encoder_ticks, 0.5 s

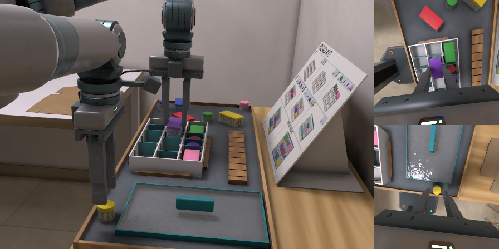R joints 99 45 -101 135 -89 82 -93, 431 -184 857, 0 0 -100, 5 -100 0, 45. L joints 112 37 -117 123 -82 70 -7, 496 166 868, 0 0 -100, 100 5 0, 35. Torso joints 603. Camera 658 -803 1228, -13 93 -35, 99 15 4
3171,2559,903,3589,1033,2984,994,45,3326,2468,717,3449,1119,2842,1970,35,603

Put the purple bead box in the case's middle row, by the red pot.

3171,2559,903,3590,1033,2984,994,45,3309,2465,709,3452,1091,2832,1984,50,603
